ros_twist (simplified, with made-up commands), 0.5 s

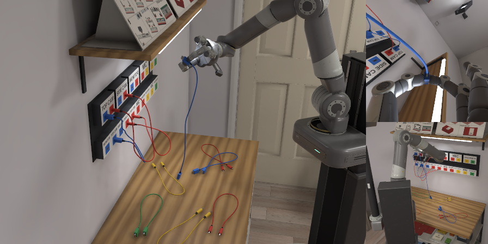R 580 -187 1377, 84 54 3, -40 60 69, 5, tips 0 -16 157, 30 94 176, 0 12 160, -30 95 176. Base. Camera 1164 1232 1852, -34 -84 -42, -93 37 1

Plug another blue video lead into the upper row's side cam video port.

twist: {linear: {x: -0.001, y: 0.048, z: -0.073}, angular: {x: 0.89, y: 0.45, z: -0.14}}
gripper: {position: 0.000}
thumb: {thumb_x: 0.000, thumb_y: 0.006, thumb_z: -0.006}
index: {index_x: 0.000, index_y: 0.000, index_z: 0.000}
middle: {middle_x: 0.000, middle_y: -0.010, middle_z: -0.010}
ring: {ring_x: 0.000, ring_y: 0.000, ring_z: 0.000}
cmd_vel: {linear: {x: 0.000, y: 0.000}, angular: {z: 0.000}}
